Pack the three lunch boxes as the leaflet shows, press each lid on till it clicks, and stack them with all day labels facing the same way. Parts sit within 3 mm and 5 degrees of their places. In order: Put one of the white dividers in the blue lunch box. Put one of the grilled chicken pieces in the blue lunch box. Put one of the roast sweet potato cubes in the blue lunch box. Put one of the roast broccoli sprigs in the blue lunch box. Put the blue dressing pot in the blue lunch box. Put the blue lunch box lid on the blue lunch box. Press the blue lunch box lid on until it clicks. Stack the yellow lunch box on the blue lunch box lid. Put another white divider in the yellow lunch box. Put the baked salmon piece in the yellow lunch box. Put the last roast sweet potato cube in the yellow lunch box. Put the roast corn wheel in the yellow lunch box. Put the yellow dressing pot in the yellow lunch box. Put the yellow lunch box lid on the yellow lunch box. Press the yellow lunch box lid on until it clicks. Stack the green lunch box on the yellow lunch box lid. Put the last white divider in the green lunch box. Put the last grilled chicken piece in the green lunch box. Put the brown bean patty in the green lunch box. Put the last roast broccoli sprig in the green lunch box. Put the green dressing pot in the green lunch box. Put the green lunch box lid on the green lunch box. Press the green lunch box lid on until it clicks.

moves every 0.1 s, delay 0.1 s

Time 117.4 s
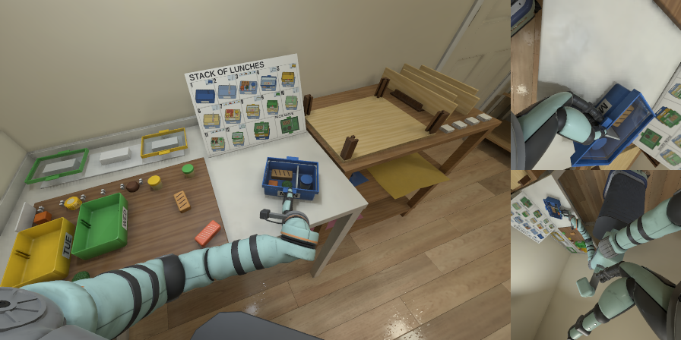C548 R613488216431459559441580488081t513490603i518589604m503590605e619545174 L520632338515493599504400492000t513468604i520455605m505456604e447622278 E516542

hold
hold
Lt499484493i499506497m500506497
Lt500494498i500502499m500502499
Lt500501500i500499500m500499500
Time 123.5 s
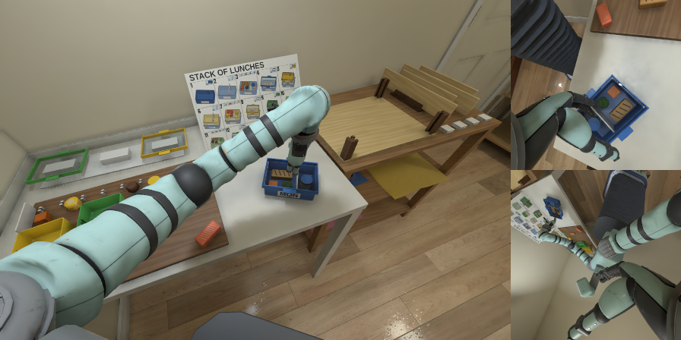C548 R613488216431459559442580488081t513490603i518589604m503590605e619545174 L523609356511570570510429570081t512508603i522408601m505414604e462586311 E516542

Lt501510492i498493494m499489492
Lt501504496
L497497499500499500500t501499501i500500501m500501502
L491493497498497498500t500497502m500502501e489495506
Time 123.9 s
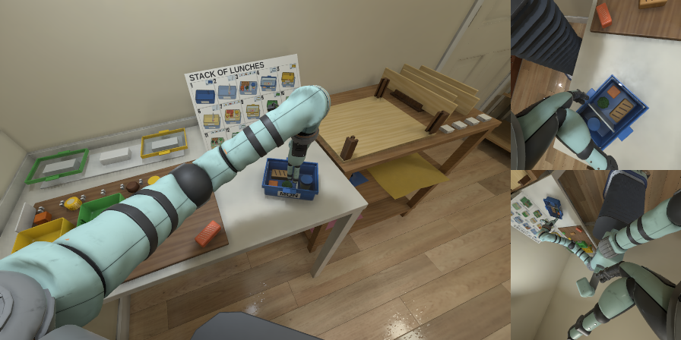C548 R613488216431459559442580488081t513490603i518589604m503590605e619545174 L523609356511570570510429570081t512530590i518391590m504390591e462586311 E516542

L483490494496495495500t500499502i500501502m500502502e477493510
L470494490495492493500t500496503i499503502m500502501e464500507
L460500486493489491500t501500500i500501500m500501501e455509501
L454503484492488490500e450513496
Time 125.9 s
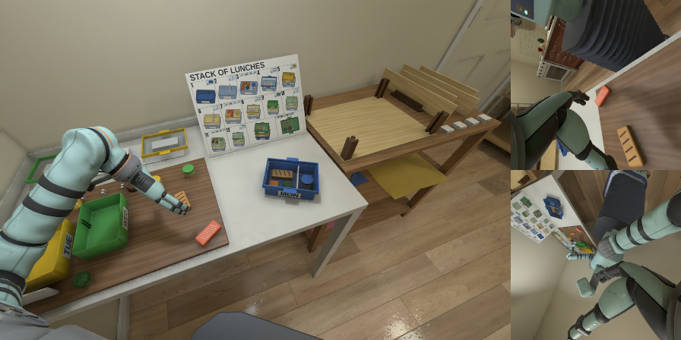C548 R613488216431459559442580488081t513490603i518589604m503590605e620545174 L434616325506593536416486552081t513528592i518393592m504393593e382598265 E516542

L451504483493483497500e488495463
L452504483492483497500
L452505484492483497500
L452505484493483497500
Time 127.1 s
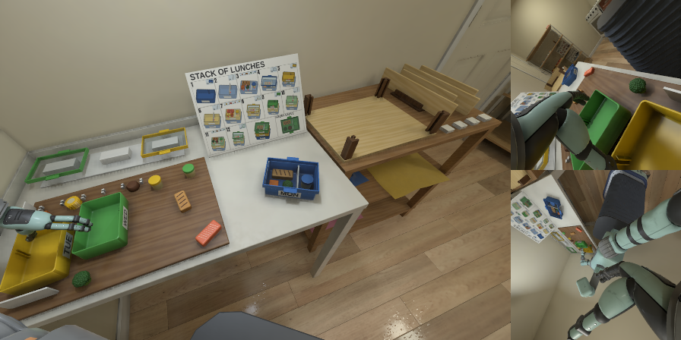C548 R613488216431459559442580488081t513490603i518589604m503590605e620545174 L372623303502600508402504479081t513528592i518393592m504393593e373588231 E516542

L466503488495488501500e501501500
L475502491497491501500
L484501494498494501500
L492500497498497501500
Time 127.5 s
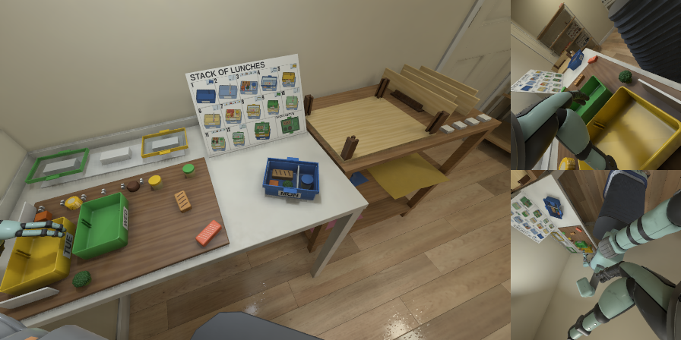C548 R613488216431459559442580488081t513490603i518589604m503590605e620545174 L358625298501600501408502461081t513528592i518393592m504393593e373587231 E516542

L497499499499499501500
hold
hold
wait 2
L501499500
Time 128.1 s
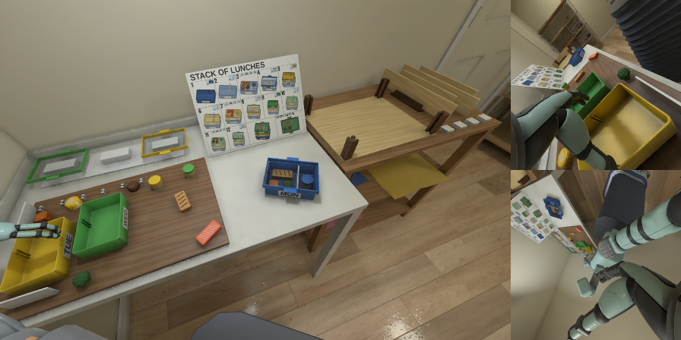C548 R613488216431459559442580488081t513490603i518589604m503590605e620545174 L356625297500600500409500459081t513528592i518393592m504393593e372586231 E516542

L502499501
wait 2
L500499500
hold
L500503500
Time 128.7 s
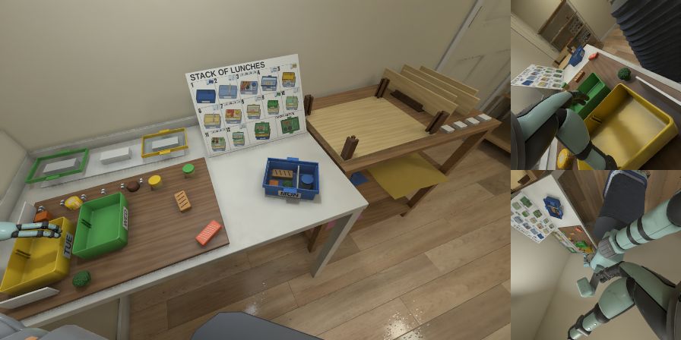C548 R613488216431459559442580488081t513490603i518589604m503590605e620545174 L356625298500600500409500459081t513528592i518393592m504393593e372587231 E516542

L501510500
L501513500
L500512500
L500508500
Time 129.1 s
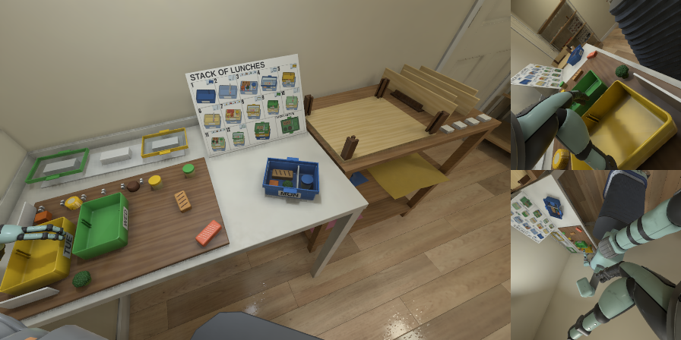C548 R613488216431459559442580488081t513490603i518589604m503590605e620545174 L356629298500600500409500459081t513528592i518393592m504393593e373589231 E516542

L500503500
hold
hold
Lt500496504i500505504m500505504
Lt500491507i500510508m500510508
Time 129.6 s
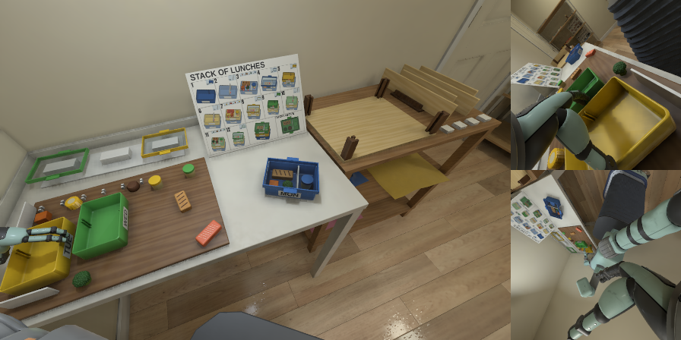C548 R613488216431459559442580488081t513490603i518589604m503590605e620545174 L356632298500600500409500459081t513528592i518393592m504393593e374590232 E516542

Lt500489507i500512508m500512508
Lt500491505i500509506m500508505
Lt500501500i500504502m500501500
Lt500498500i500506502m500501499
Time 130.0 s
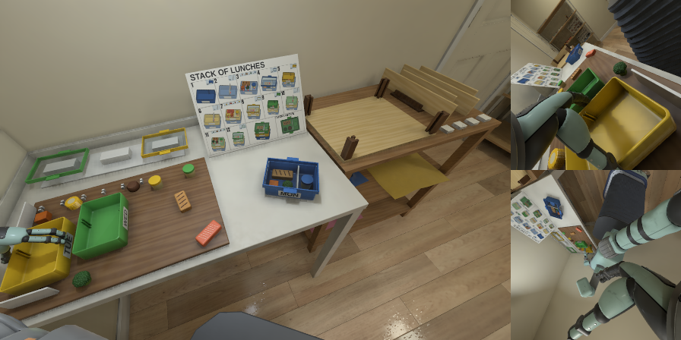C548 R613488216431459559442580488081t513490603i518589604m503590605e620545174 L356631298500600500409500459081t513523596i518400598m504401600e374590232 E516542

Lt500492503i500510504m500504500
Lt500489505i500510504
Lt500489505i500511505m500507503
Lt500488505i499512505m500508503
Lt500487505
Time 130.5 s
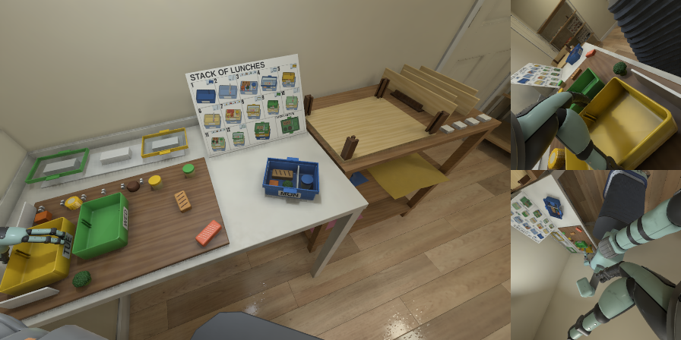C548 R613488216431459559442580488081t513490603i518589604m503590605e620545175 L356631298500600500409500459081t513522597i518402599m504402600e374590232 E516542

Lm500507502
hold
L500495500
L500484500
L500469500
L501456500
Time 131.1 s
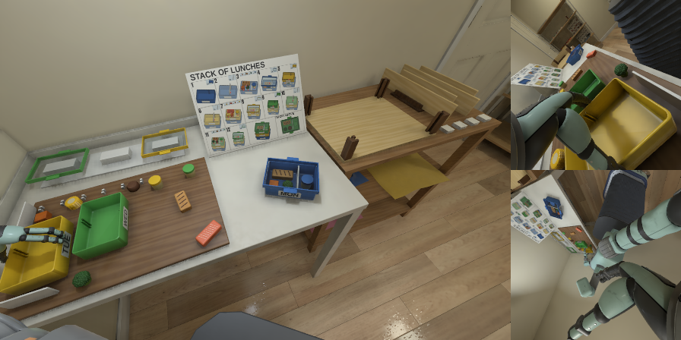C548 R613488216431459559442580488081t513490603i518589604m503590605e620545174 L357629297500600500409500459081t513521598i518401599m503402601e373588231 E516542

L507453502e491475495
L518459506
L525470509t498489504
L526485509
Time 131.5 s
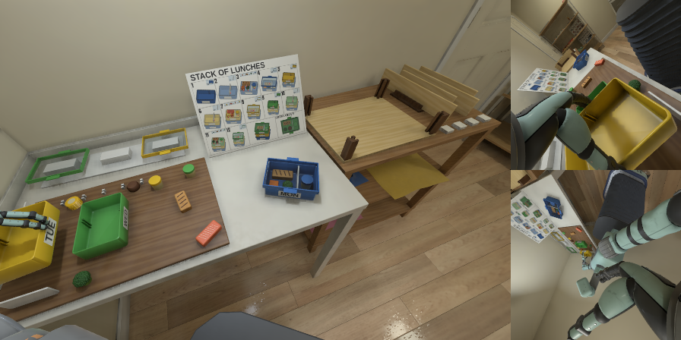C548 R613488216431459559442580488081t513490603i518589604m503590605e620545175 L360611299500600500409500459081t513520598i518401599m503402601e369578229 E516542

L520495507
L509498503
L502499501
L500499500
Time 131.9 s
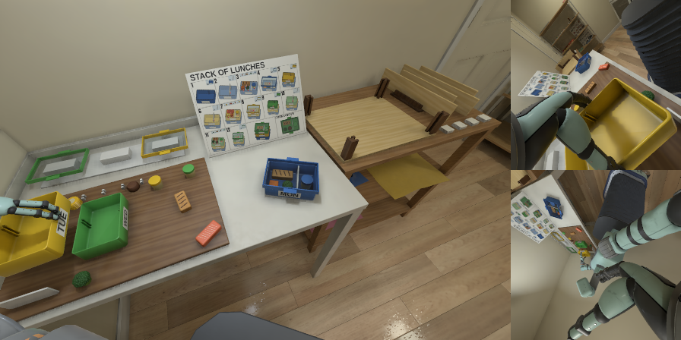C548 R613488216431459559442580488081t513490603i518589604m503590605e620545174 L368607302500600500409500459081t513520598i518401599m503402601e369577228 E516542

hold
B502503496
B510510483
B521520465
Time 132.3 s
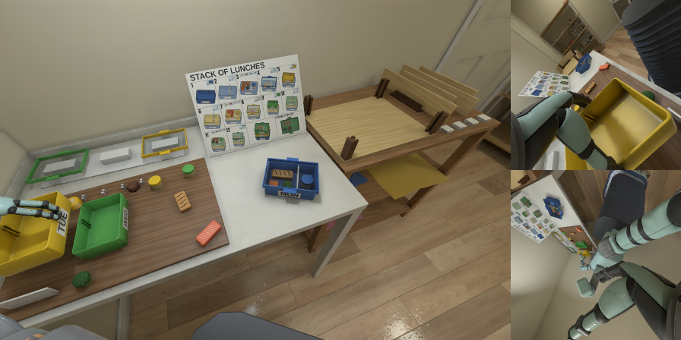C548 R613488216431459559442580488081t513490603i518589604m503590605e619545175 L368607302500600500409500459081t513520598i518401599m503402601e369577229 E516542

B530529451
B534532445
B532530449
B524523461
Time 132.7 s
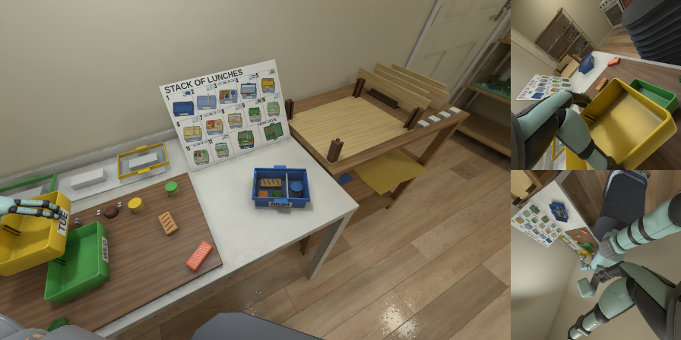C548 R613488217431459559442580488081t513490603i518589604m503590605e620545175 L368607302500600500409500459081t513520598i518401599m503402601e369577230 E516542

B512512479
hold
Li500511504m501509502
hold
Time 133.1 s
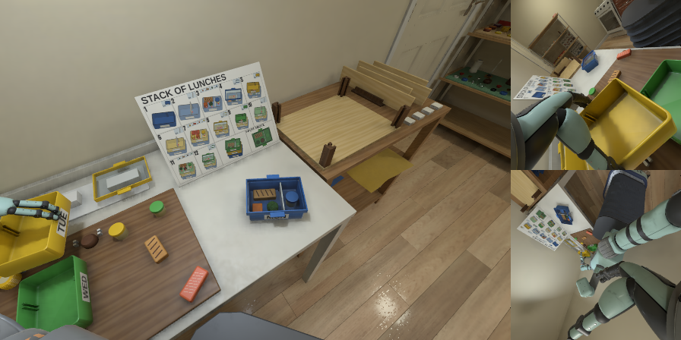C549 R614488215431459559442580487081t513490603i518589604m503590605e621545172 L369607300500600500409500459081t512520598i518401599m503402601e370577226 E516542

hold
hold
hold
hold
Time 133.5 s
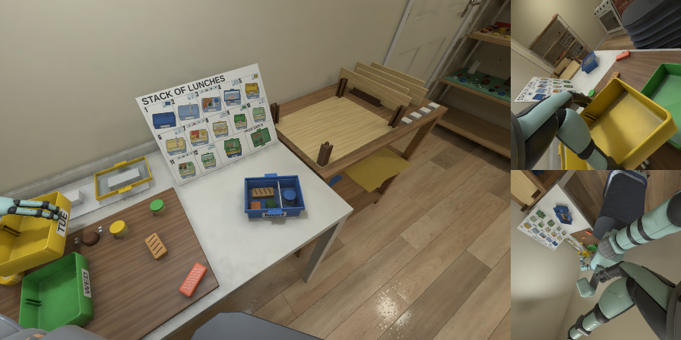C548 R613488216431459559442580488081t513490603i518589604m503590605e620545174 L368607302500600500409500459081t512520598i518401599m504402601e369577229 E516542

hold
hold
L507493501500504500500
L515490505500508500500
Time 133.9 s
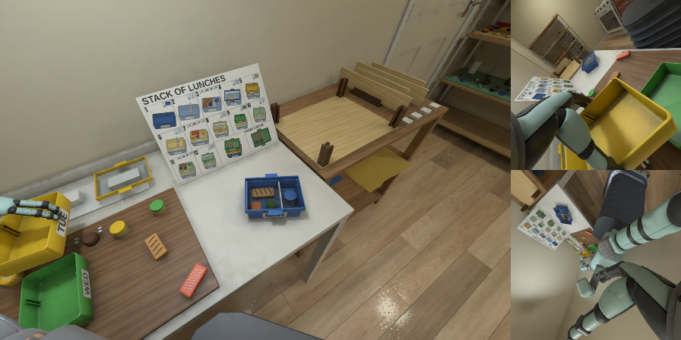C548 R613488216431459559442580488081t513490603i518589604m503590605e620545175 L368607302500600500409500459081t512520598i518401599m504402601e369577229 E516542

L526494508500512500500
L537499510500515500500
L543500511500517500500
L544501511500518499500
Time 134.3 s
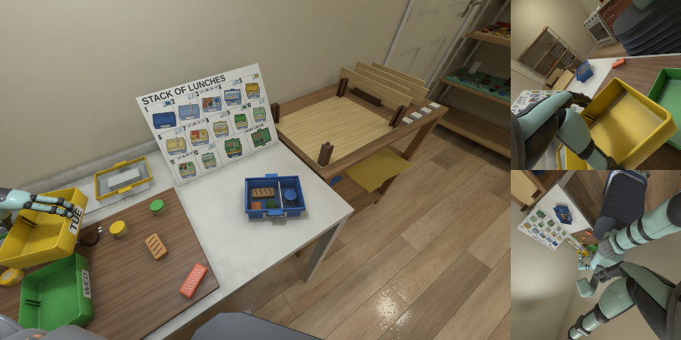C548 R613488216431459559442580488081t513490603i518589604m503590605e620545174 L379605305500600500403500475081t512520598i518401599m504402601e368576232 E516542

L545502511500518499500
L545502512500518499500e501503528
L545502512500517499500e503505531
L545502512501517500500t500490504i499510504m499509502
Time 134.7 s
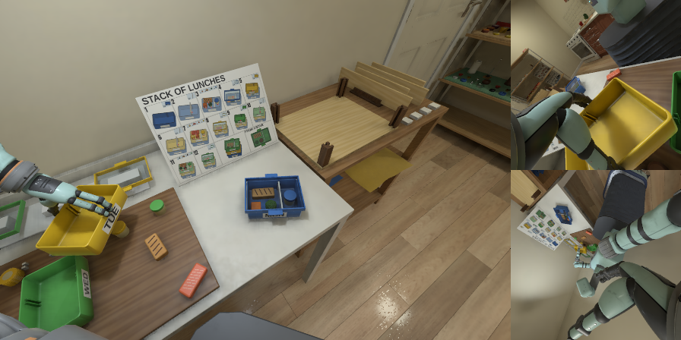C548 R613488216431459559442580488081t513490603i518589604m503590605e620545174 L399607310500600499400500502081t512520598i518401599m504402601e368576243 E516542

L544501512501518500500
L544501511501518499500
L545501511501518499500
L545501512500518499500
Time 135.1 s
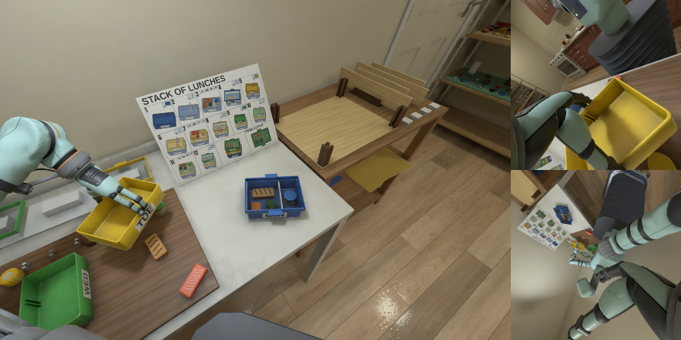C548 R613488216431459559442580488081t513490603i518589604m503590605e620545174 L418608315499600500404499529081t513521598i518401599m503402601e370575259 E516542

L545501512500518499500e520509544
L545502512501518499500
L545502512501518499500
L545501511501518499500
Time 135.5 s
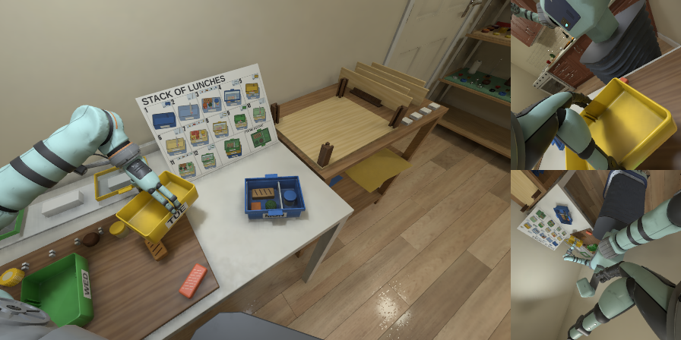C548 R613488216431459559442580488081t513490603i518589604m503590605e620545174 L438610320499600499416499554081t513521598i517401599m503402601e378578278 E516542

L545501511501517499500
L545501511501517499500
L545501511500518499500e544510536
L545501511500518499500
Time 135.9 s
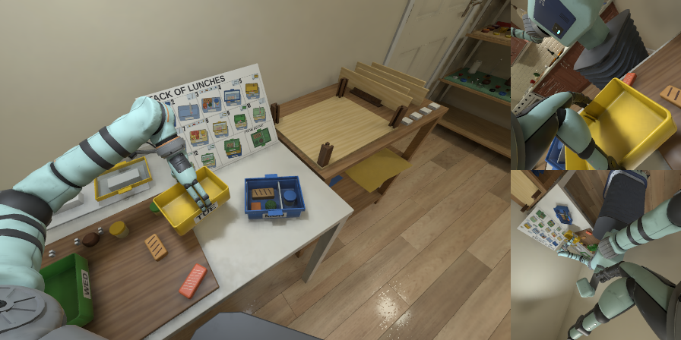C548 R613488216431459559442580488081t513490603i518589604m503590605e619545174 L457612325499600500433500574081t513521598i517401599m503402601e393581296 E516542

L545501511501518499500t498489504i500510504m501509503
L545501511501518499500
L544502511501518499500
L544502511501517499500
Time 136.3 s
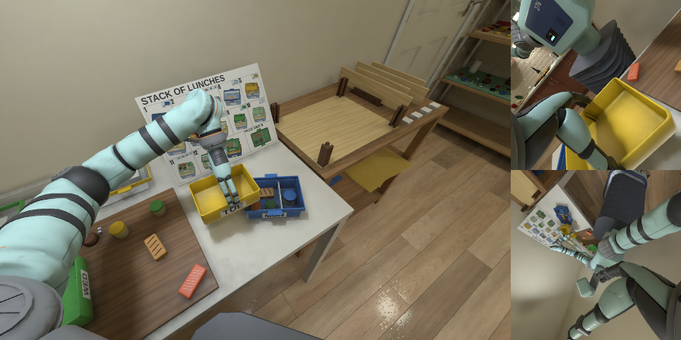C548 R613488216431459559442580488081t513490603i518589604m503590605e619545174 L477613330499600499456501590081t513521598i518401599m504402601e414582309 E516542

L544501511501517499500
L542501511501517499500e554485514
L537501509501515499500e548481510
L530500507502512499500e542484506
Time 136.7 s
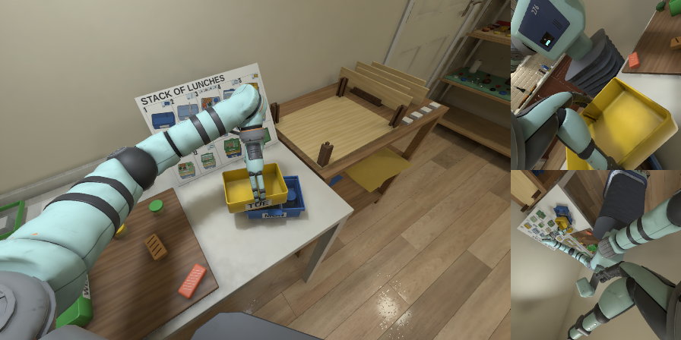C548 R613488215431459559441580488081t513490603i518589604m503590605e619545174 L496614335500600499481501598081t512521598i518401599m504402601e437578317 E516542

L521499505502509499500
L514499504501506499500
L507499502501503500500
L501498500501501500500
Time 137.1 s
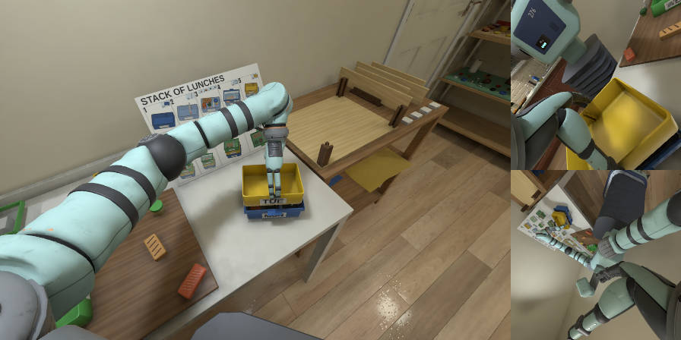C548 R613488215431459559441580488081t513490603i518589604m503590605e619545174 L507615338500600499496501600081t512521598i518401599m504402601e451573318 E516542

hold
hold
hold
hold
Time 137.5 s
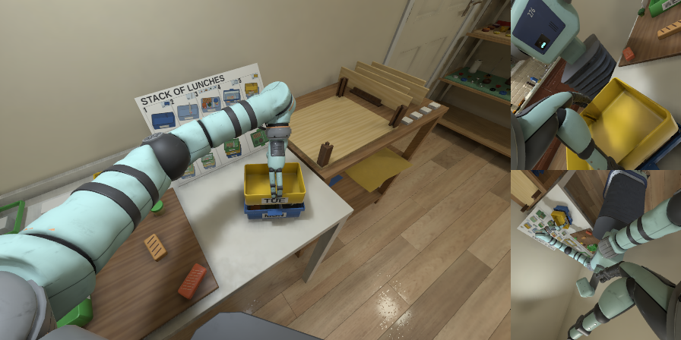C548 R613488215431459559442580488081t513490603i518589604m503590605e619545174 L507615338500600500497500600081t512521598i518401599m504402601e453572318 E516542

hold
L498498498t500489504
hold
hold
hold
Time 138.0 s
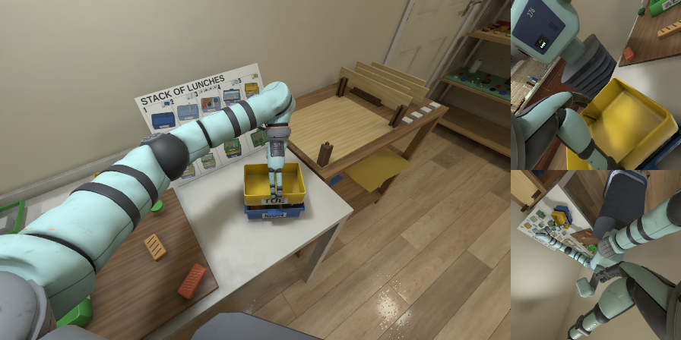C548 R613488215431459559442580488081t513490603i518589604m503590605e619545174 L507615338500600500497500600081t513520598i518401599m504402601e452572318 E516542

L499503499499500499500
L499507499
L498508499499499499500
L498506500
